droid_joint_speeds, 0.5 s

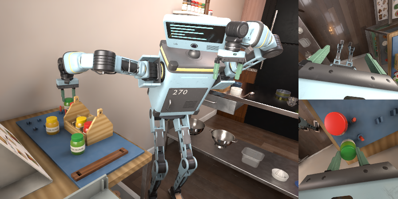R joints 141 48 82 100 76 77 15, 12 -708 87, 0 0 -100, 31 -95 0, 45. L joints 156 17 -90 92 -52 99 -101, 405 29 332, 0 0 -100, 0 -100 0, 110. Torso joints 399. Base. Camera 1183 -574 529, -90 27 -35, 26 96 8

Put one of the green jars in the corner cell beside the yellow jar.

[0.06, -0.08, -0.29, -0.04, -0.10, 0.25, 0.05, 0.69, 0.00, 0.00, 0.00, 0.00, 0.00, 0.00, 0.00, 0.00, 0.000, 0.000, 0.000, 0.000]
